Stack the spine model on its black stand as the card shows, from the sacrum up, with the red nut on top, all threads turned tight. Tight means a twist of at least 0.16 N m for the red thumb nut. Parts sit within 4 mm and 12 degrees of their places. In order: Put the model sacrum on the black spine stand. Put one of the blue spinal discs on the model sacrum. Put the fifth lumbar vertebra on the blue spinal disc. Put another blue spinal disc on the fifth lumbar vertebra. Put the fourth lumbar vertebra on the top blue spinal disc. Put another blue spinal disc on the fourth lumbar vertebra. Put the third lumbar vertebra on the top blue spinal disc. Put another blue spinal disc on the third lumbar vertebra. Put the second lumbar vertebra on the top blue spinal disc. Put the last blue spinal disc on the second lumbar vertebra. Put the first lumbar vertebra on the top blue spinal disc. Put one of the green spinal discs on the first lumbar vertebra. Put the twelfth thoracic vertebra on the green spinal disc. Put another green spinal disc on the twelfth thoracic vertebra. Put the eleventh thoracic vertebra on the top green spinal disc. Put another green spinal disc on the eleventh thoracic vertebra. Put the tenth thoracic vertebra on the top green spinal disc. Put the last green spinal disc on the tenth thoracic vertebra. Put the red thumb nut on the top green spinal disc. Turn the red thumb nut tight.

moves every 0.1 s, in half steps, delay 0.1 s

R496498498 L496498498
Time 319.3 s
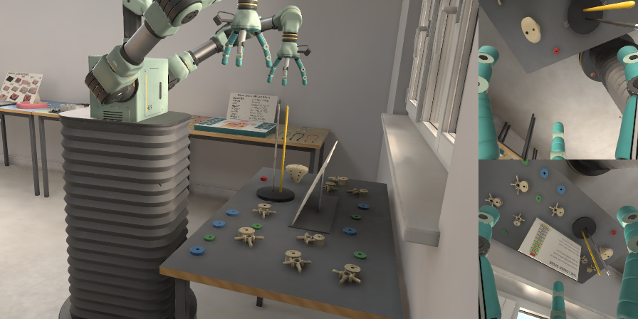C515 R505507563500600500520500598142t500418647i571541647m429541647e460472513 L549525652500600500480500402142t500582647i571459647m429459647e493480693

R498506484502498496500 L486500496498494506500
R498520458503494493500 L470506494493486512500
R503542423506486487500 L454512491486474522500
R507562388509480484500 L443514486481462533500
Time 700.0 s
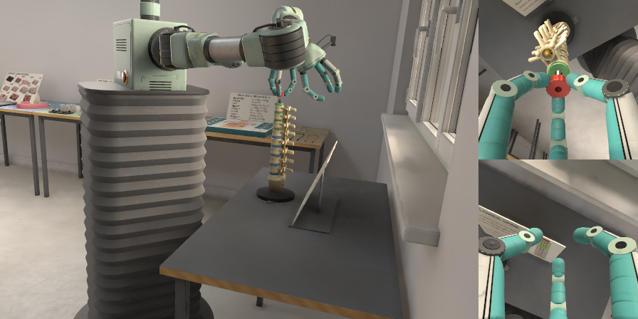C515 R569525549560580499471520406043t500470646i526515647m474515646e524496483 L540534619500600500469500405024t500520646i516490646m482490646e493502663

L497512503
L495512502
L496510500
L496510500
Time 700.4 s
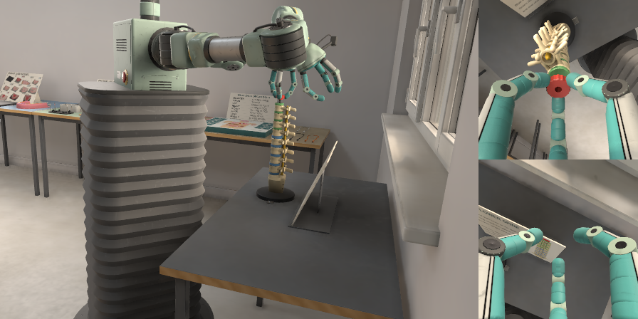C515 R569525549560580499471520406043t500470646i526515647m474515646e524496483 L541536619500600500469500405024t500520646i516490646m482490646e493504663

hold
L497502501
hold
hold
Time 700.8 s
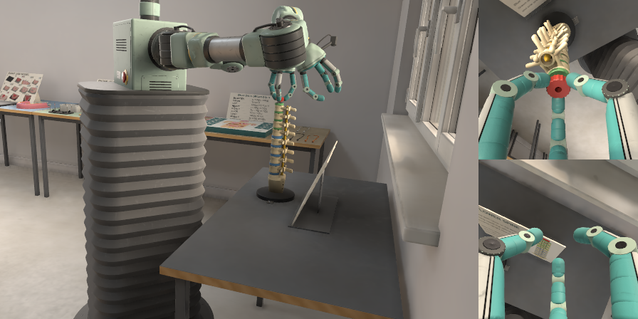C515 R569525549560580499471520406043t500470646i526515647m474515646e524496483 L541538619500600500469500405024t500520646i516490646m482490646e493506663

Lt500491496i489508494m512507494
L497498501500496500500t500497499i496503498m504502498
L497498501498474499500t500501500i501500500m499500500
L497498501498446499500t500502500i502499500m498499500
L497498501498410499500t500503500i503498500m498499500e499482506
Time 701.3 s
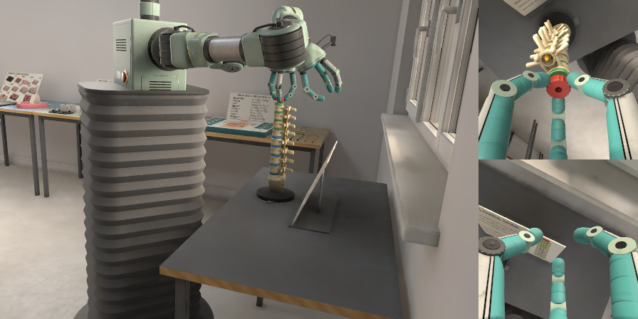C515 R569525549560580499471520406043t500470646i526515647m474515646e524496483 L541538619500600500476500403027t500521646i517490646m480489647e493506663

L496498500500384500500t500504500i503498500m497499500
L496498500500368500500t500503500m498499500
L496496500500362500500i503498500e495458511
L497496503498360499500t500501500
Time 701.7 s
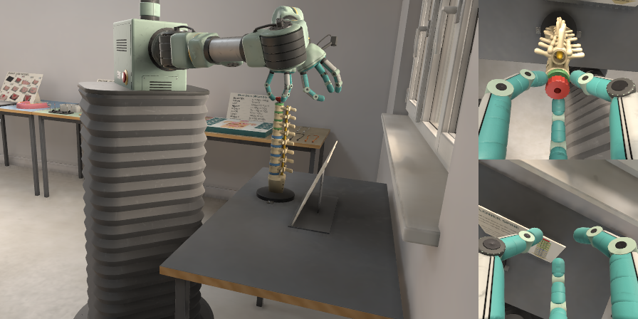C515 R569525549560580499471520406043t500470646i526515647m474515646e524496483 L541538619500600500539500408034t500525646i520488646m477487647e492501665

L497496503498358499500i502499500
L497498503500358500500t500501500
L496498500500358500500
L496498500500358500500
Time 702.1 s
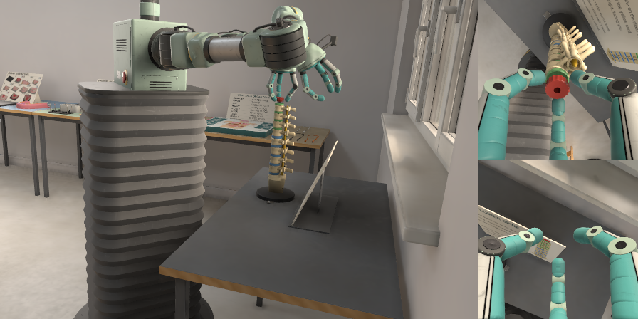C515 R569525549560580499471520406043t500470646i526515647m474515646e524496483 L541538619500600500594500466036t500526646i522487646m477487647e491493668

L496496500501358498500
L497496503500360500500
L497496503500360500500
L497496503498358499500
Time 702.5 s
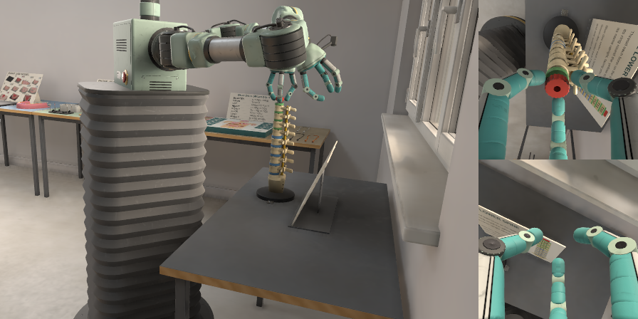C515 R569525549560580499471520406043t500470646i526515647m474515646e524496483 L541538619500600500589500545037t500526646i522487646m477487647e489484668

L497496501501358498500
L496498500501358498500
L496498500500360500500
L496498500498360499500
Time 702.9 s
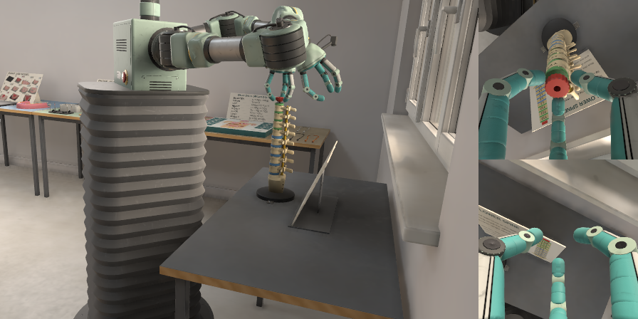C515 R569525549560580499471520406043t500470646i526515647m474515646e524496483 L541538619500600500528500596037t500526646i522487646m477487647e488475666

L497498501498358499500
L497496503500358500500
L497496503500358500500e496476479
L497496503500360500500e501492487
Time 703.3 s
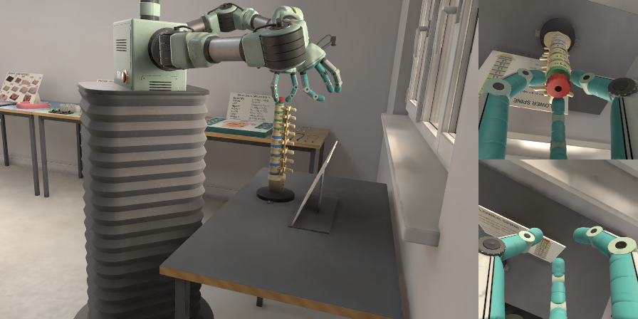C515 R569525549560580499471520406043t500470646i526515647m474515646e524496483 L541538619500600500449500586037t500526646i522487646m477487647e486467663

L496498500500360500500e502504494
L497498501500358500500e504506495
L496498500500358500500e503506497
L497498501500358500500e503508499
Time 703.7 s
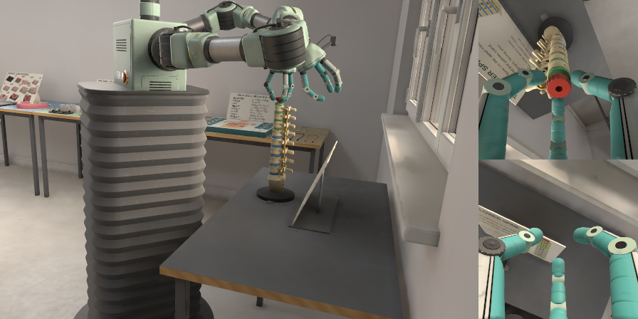C515 R569525549560580499471520406043t500470646i526515647m474515646e524496483 L541538619500600500402500522037t500526646i522487646m477487647e485465662

L496498500500358500500e503506497
L496498500501358498500e503508497
L496498500501358498500e502502494
L497498501501358498500e501498492
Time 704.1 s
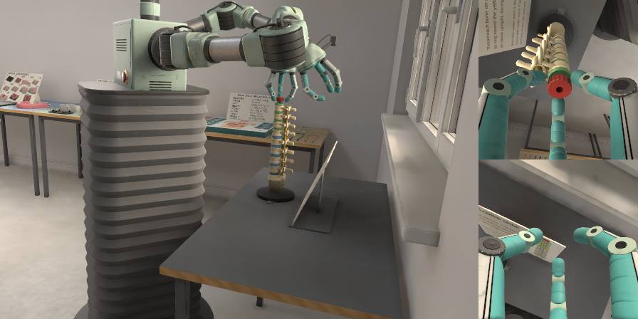C515 R569525549560580499471520406043t500470646i526515647m474515646e524496483 L541538619500600500417500444037t500526646i522487646m477487647e486465662

L497498503500362500500
L497496503500384500500
L496496500500412500500
L496496500500448500500
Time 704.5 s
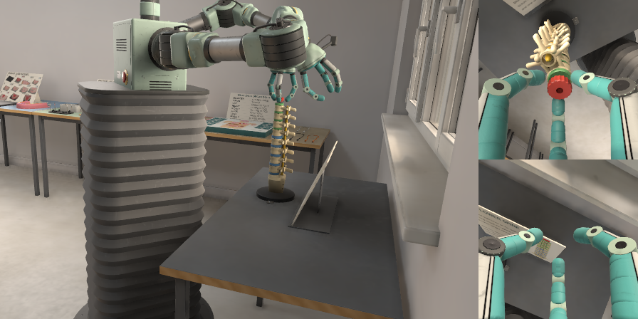C515 R569525549560580499471520406043t500470646i526515647m474515646e524496483 L541538619500600500478500403037t500526646i522487646m477487647e485463660

hold
hold
hold
hold
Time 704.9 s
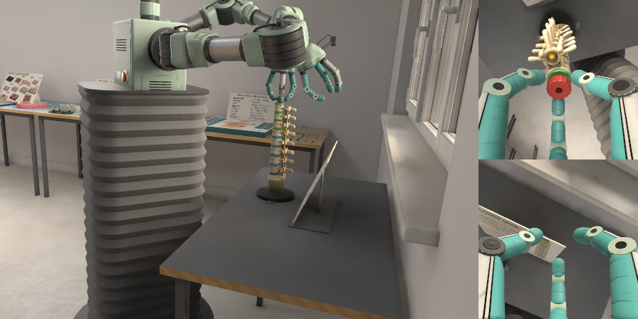C515 R569525549560580499471520406043t500470646i526515647m474515646e524496483 L541538619499600500494500400037t500526646i522487646m477487647e484460658

hold
Lt500496500i496503500m505503500
hold
L496498500501502498500t500496500
L497498501501506498500t500496500i496502500m501500500
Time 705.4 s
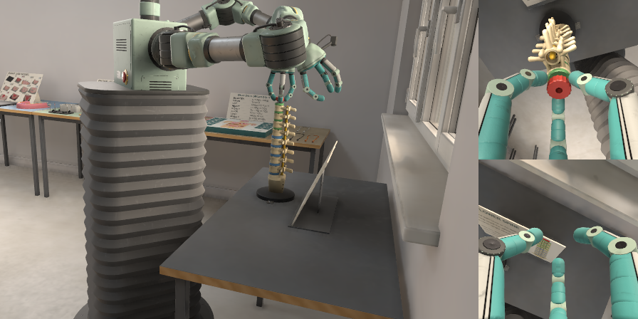C515 R569525549560580499471520406043t500470646i526515647m474515646e524496483 L541538619499600500494500400030t500523646i520489647m480489647e484460658

L497498501498526499500t500496500i496502500
L497498501498554499500t500501500i496502500
L497498503500590500500t500497499i497503498m506504498
L495498502500616500500t500493497i492506495m512507495
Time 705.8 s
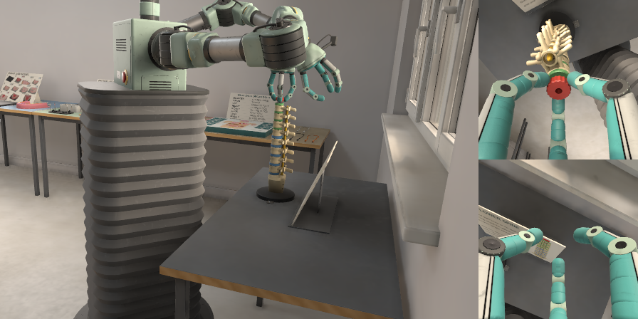C515 R569525549560580499471520406043t500470646i526515647m474515646e524496483 L541538619500600499476499403028t500522647i517490647m480488647e485462660

L496498500500632500500t500490496i490507494m514508493
L496498500500640500500t500490496m513506494
L497498501500642500500t500489495i489507494m513507493
L497498501500642500500t500488495i488508494m515508493
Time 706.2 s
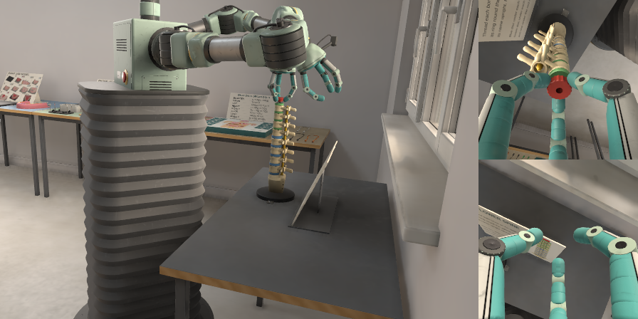C515 R569525549560580499471520406043t500470646i526515647m474515646e524496483 L541538619500600500416500446024t500521646i516490646m482490646e487469664

L497498501500640500500t500487494i486509492m516509492
L497496503500640500500
L497498503500642500500
L497496501500642500500
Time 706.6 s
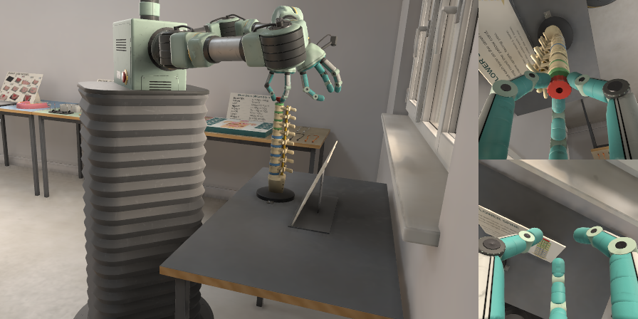C515 R569525549560580499471520406043t500470646i526515647m474515646e524496483 L541538619500600500403500524024t500521646i516491646m482490646e488478667

L497496501500642500500
L497496501498640499500
L499498502498642499500
L499498502501642498500e510558491
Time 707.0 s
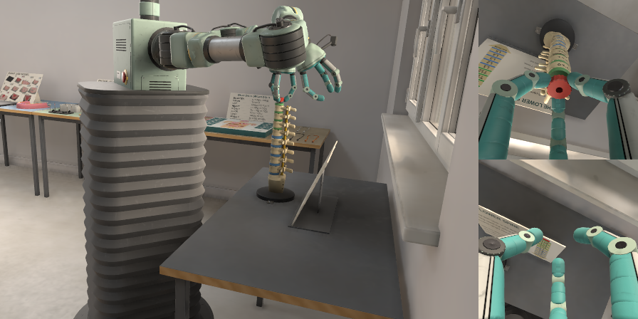C515 R569525549560580499471520406043t500470646i526515647m474515646e524496483 L540538619500600500451500587024t500521646i516491646m483490646e490487668

L499498502501642498500
L499496502501640498500
L500496500500640500500
L500496500500642500500i485510492m513510493
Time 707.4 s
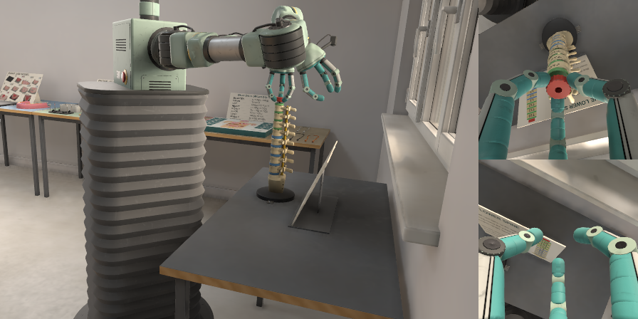C515 R569525549560580499471520406043t500470646i526515647m474515646e524496483 L540539619500600499530500596024t500520646i517491646m484489646e491496667

L498496499501642498500e503522488
L498496499501642498500e501510492
L498496499501642498500e503500493
L498498499500642500500e502504494
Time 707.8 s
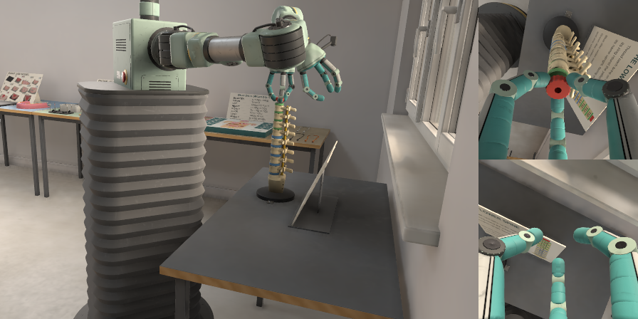C515 R569525549560580499471520406043t500470646i526515647m474515646e524496483 L540539620500600500590500544024t500520646i517490646m483489646e492500666

L498496499500642500500i484510491m514511492e502502494
L498498499500642500500e502502496
L498496499501642498500e504504495
L498498499501642498500e504504495
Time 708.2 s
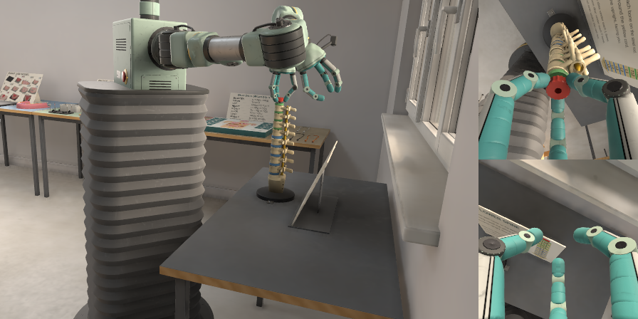C515 R569525549560580499471520406043t500470646i526515647m474515646e524496483 L541539620500600500593500464024t500519646i516490646m482489647e492500666

L496496498501642498500
L497496497500642500500i487511492
L497496497500642500500
L496496498500638500500
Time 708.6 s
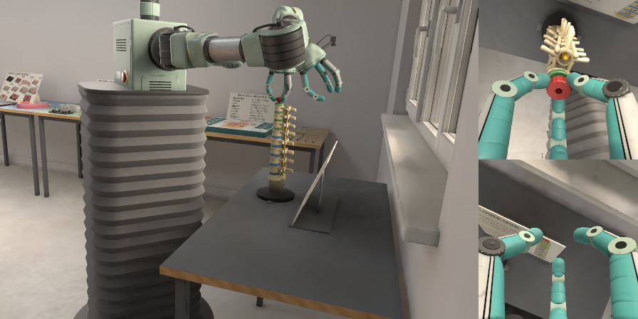C515 R569525549560580499471520406043t500470646i526515647m474515646e524496483 L541539620500600500538500407024t500520646i515490646m481490647e492502666

L496496498500616500500
L496496498500588500500
L496496498500552500500
hold
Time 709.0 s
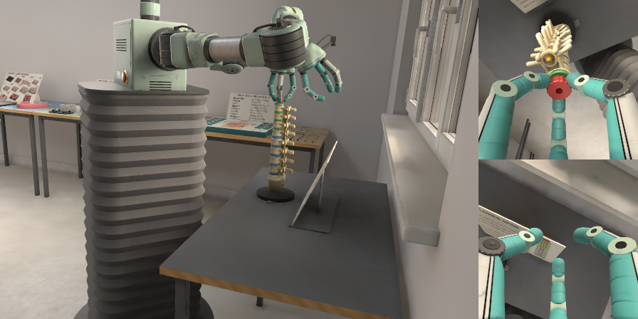C515 R569525549560580499471520406043t500470646i526515647m474515646e524496483 L541539620500600500475500403024t500520646i515490646m481490647e493507663

hold
hold
Li488511493m517509491
hold
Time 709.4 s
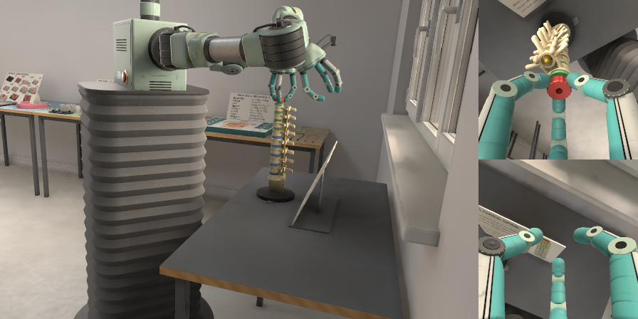C515 R569525549560580499471520406043t500470646i526515647m474515646e524496483 L541539619500600500469500405024t500520646i515490646m481490647e493508663

Lt500494498i494506497m509505496
Lt500501500i499500500m500501500
L496496498501486498500t500502500i501499500m498500500
L496498498500462500500t500503500i502499500m497499500
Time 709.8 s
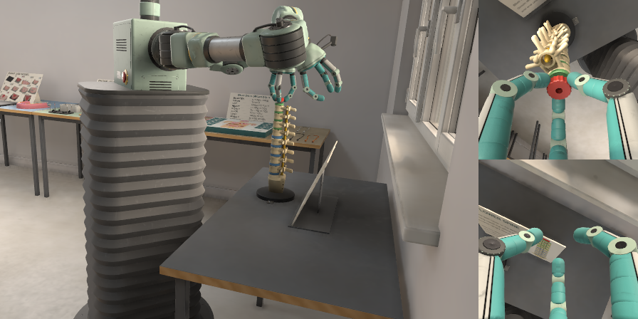C515 R569525549560580499471520406043t500470646i526515647m474515646e524496483 L541539619500600500469500405026t500521646i516490646m481489647e493508663

L496498500500428500500t500503500i503498500m497499500
L497498503498396499500
L497496503499374497500
L497496503499362497500i502499500m499499500
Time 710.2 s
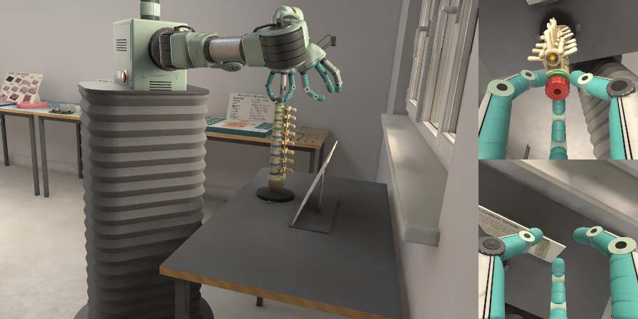C515 R569525548560580499471520406043t500470646i526515647m474515646e524496483 L541539619500600500511500401033t500525646i519488646m478488647e492505664

L495496502500358500500t500501500i502499500e495458511
L497498503500358500500i503499500
L497498501498358499500t500501500
L497496501498358499500t500501500
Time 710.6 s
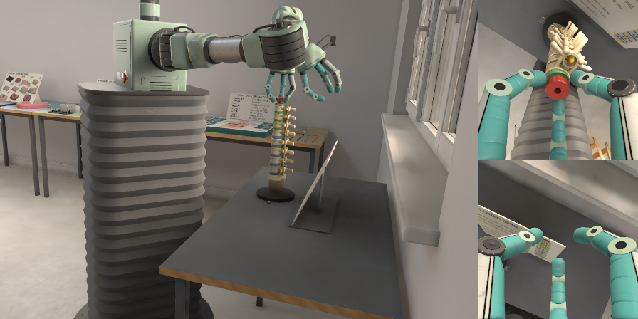C515 R569525549560580499471520406043t500470646i526515647m474515646e524497483 L541539619500600500580500439036t500525646i522487646m477487647e492498667

L496496500498358499500i501500500
L495496502498358499500
L495496502500358500500
L497496503500358500500
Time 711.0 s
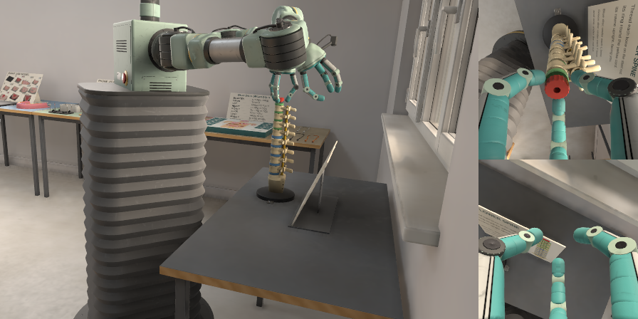C515 R569525549560580499471520406043t500470646i526515647m474515646e524497483 L541539619501600500599499517037t500526646i523487646m477487647e490489668

L497496501500358500500
L497498501498358499500
L496498500498358499500
L496498500498358499500
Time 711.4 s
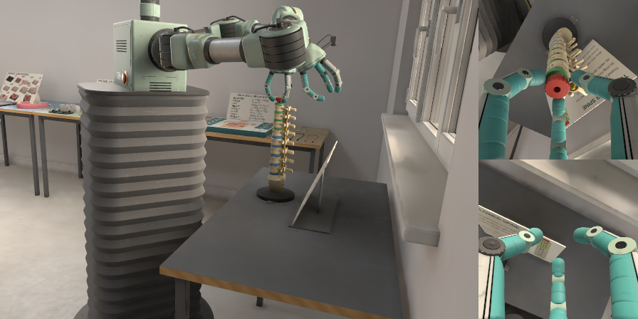C515 R569525549560580499471520406043t500470646i526515647m474515646e524497483 L541539619500600500555500584037t500526646i523487646m477487647e489480667

L495496502500358500500
L497496501500358500500
L497496501500358500500
L497496501501358498500
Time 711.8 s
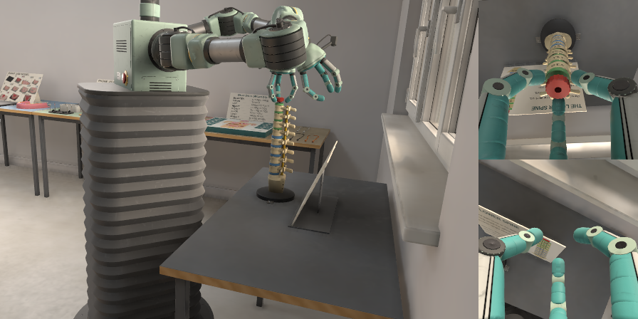C515 R569525549560580499471520406043t500470646i526515647m474515646e524497483 L541539619500600500476500597037t500526646i523487646m477487647e487471665

L496496500501360498500e497476481
L495496502501360498500e500488489
L496498500498358499500e503502497
L497500503498358499500e503504497
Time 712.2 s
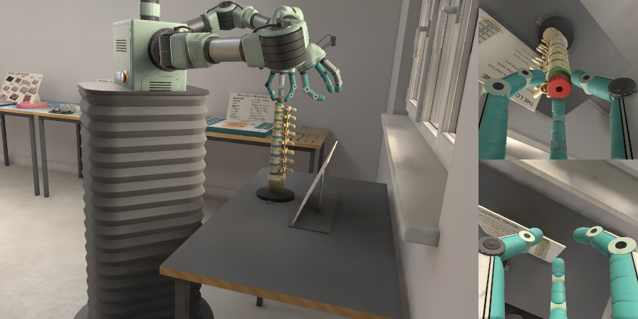C515 R569525549560580499471520406043t500470646i526515647m474515646e524496483 L541538619501600501413500549037t500526646i523487646m477487647e485465662

L497500501498358499500e503506497
L496498500498358499500e503506497
L496496500500358500500e503508497
L496496500500358500500e502504494
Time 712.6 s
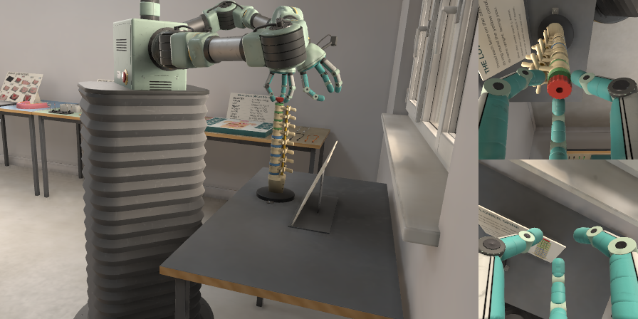C515 R569525549560580499471520406043t500470646i526515647m474515646e524496483 L541539619500600500405500470037t500526646i523487646m477487647e485465662

L495496502501358498500e502502494
L496498500501358498500e501498492
L496498500501372498500
L497498501498394499500
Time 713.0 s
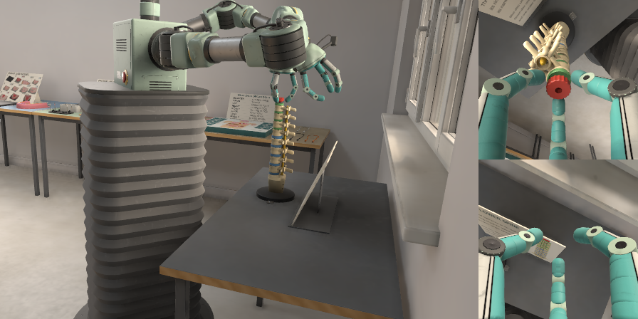C515 R569525549560580499471520406043t500470646i526515647m474515646e524496483 L540539619500600500457501410037t500526646i523487646m477487647e485464661

L497496501498428499500
hold
L497496503500486500500
hold
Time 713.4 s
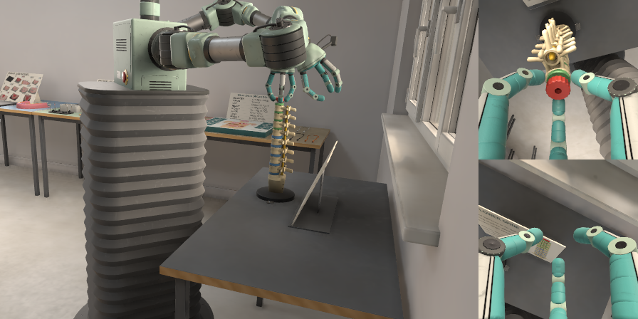C515 R569525549560580499471520406043t500470646i526515647m474515646e524496483 L541539619500600500496500400037t500526646i523487646m477487647e484461659

L497498503
hold
L496498500
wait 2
L496498500
hold
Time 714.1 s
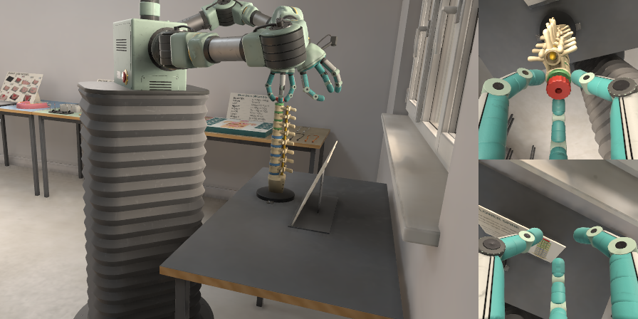C515 R569525549560580499471520406043t500470646i526515647m474515646e524496483 L541539619500600500496500400037t500526646i523487646m477487647e484461659

hold
Lt500496500i496502500m506503499
hold
L496498500501502498500t500496500i496503500
L496498500501506498500t500496500i496503500m501500500
L496496500500528500500t500496500i496503500
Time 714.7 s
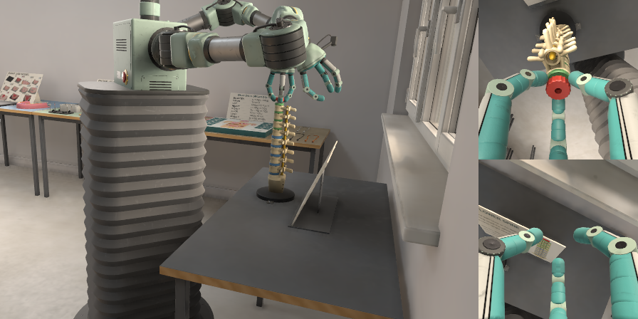C515 R569525549560580499471520406043t500470646i526515647m474515646e524496483 L540539619500600500496500400029t500522646i519488647m481489647e484461659

L497496501500554500500t500499500i499501500m501501500
L497498501500590500500t500496498i493504497m508505497
L497498503500616500500t500492496i488507493m514507493
L495498502500634500500i489507494
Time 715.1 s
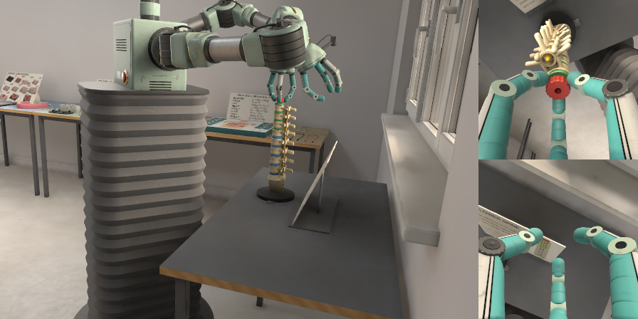C515 R569525549560580499471520406043t500470646i526515647m474515646e524496483 L541539619500600500471500404027t500521647i518489647m480490647e485464661

L496498500500640500500t500492496m514505493
L496498500500642500500t500491496i488508493m515505493
L496498500502642501500t500489495i486509492m517506492
L497496501502642501500
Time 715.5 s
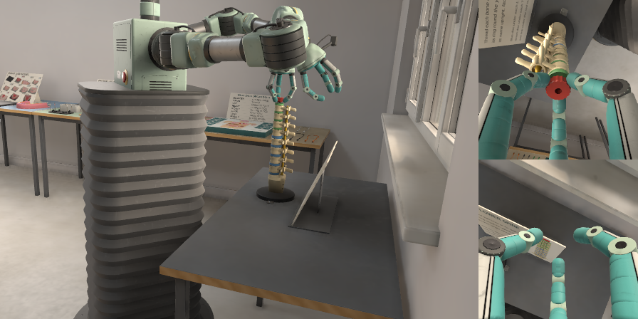C515 R569525549560580499471520406043t500470646i526515647m474515646e524496483 L540539619501600500412501453024t500520646i517490646m481491646e487472666

L497496501502642501500m517507492
L497496501500642500500
L497498501500642500500
L497498501500642500500
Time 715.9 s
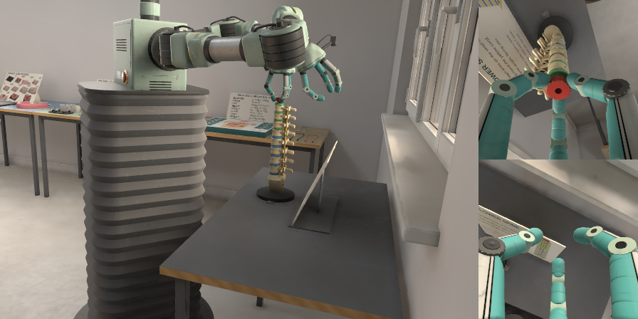C515 R569525549560580499471520406043t500470646i526515647m474515646e524496483 L540539619500600500405500532024t500520646i517490646m482491646e489481668

L496496498502642501500
L496496498502642501500e511558489
L496496498502642501500
L498496499500642500500
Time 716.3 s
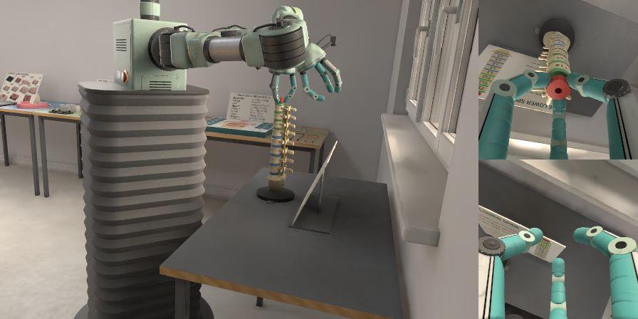C515 R569525549560580499471520406043t500470646i526515647m474515646e524496483 L540539619500600500459500591024t500520646i517491646m482491646e490490668

L496496498500642500500
L496496498500642500500
L496496498502642501500e506536485
L496498498502642501500e506522487
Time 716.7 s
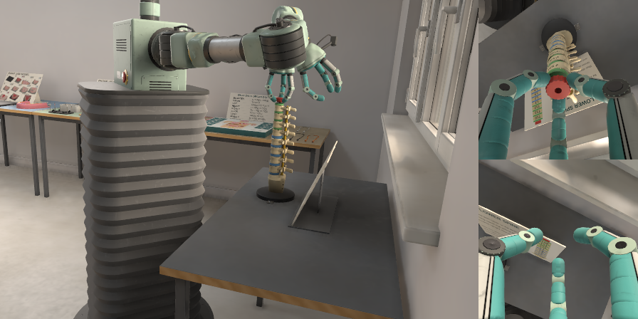C515 R569525549560580499471520406043t500470646i526515647m474515646e524496483 L540539619501600500539500592024t500520646i518491646m483491646e491498667

L496496498500642500500e503508493
L496496500500642500500e503504497
L496496500500642500500e503502497
L496496500500642500500i484508492m516506492e504502495
